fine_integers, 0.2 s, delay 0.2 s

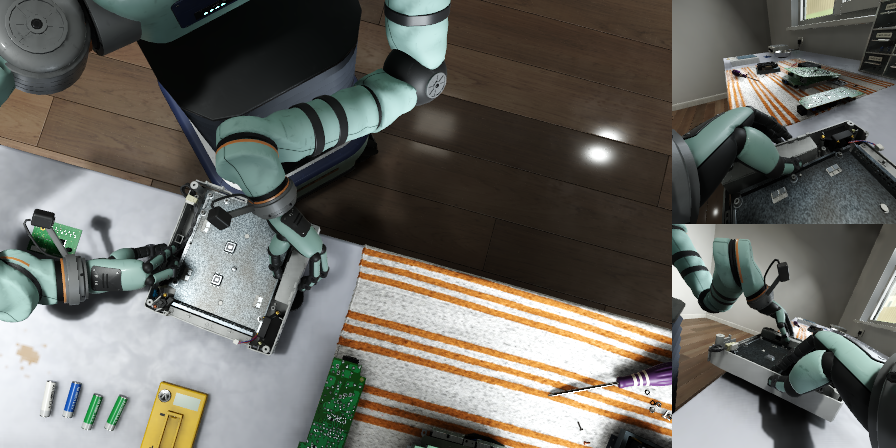R 333 -265 47, -12 62 -77, 71 60 38, 3, tips 14 28 104, 17 44 106, 3 43 103. L 450 -131 46, 42 -49 -76, -76 -64 0, 25, tips 13 -21 104, 18 -58 105, 4 -58 106. Camera 531 -100 1012, -12 6 -99, 49 87 0
33344,-26489,4675,-9731,-24742,-8055,264,1365,2832,10436,1738,4424,10610,332,4288,10321,44957,-13064,4604,24533,-11402,8993,2458,1258,-2074,10442,1797,-5791,10509,373,-5794,10590

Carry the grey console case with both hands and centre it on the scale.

32780,-27540,8990,-9743,-24727,-8068,2478,1235,2042,10484,1774,5741,10514,331,5700,10535,44500,-11548,8850,24550,-11402,8971,4064,1258,-1274,10442,1798,-6568,10513,374,-6547,10486
